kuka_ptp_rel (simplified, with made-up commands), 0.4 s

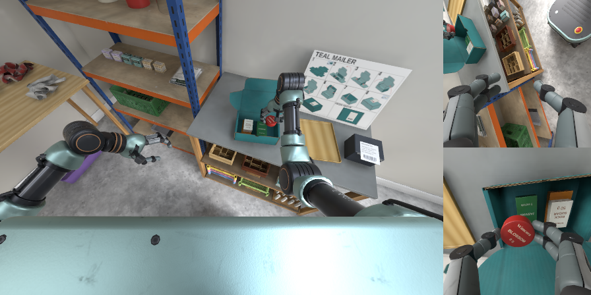R joints 33 -1 82 -3 -106 -79, 604 -239 111, 15 -4 -99, 21 98 0, 49, tips 0 -33 145, 12 32 147, -12 33 147. L joints -12 56 133 71 -71 -15, 400 228 173, 28 -50 -82, -56 61 -56, 55, tips 0 37 146, 12 -35 146, -12 -35 146. Torso joints 703. Base. Head 0 60. Camera 120 1 687, 50 0 -87, 0 -100 0

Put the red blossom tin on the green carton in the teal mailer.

R: PTP_REL {A1 0.19, A2 -2.05, A3 -0.51, A4 -1.53, A5 0.74, A6 -1.64}
R: GRIP(33.8)
L: PTP_REL {A1 -0.06, A2 0.12, A3 0.02, A4 0.05, A5 0.12, A6 0.03}
L: GRIP(55.3)
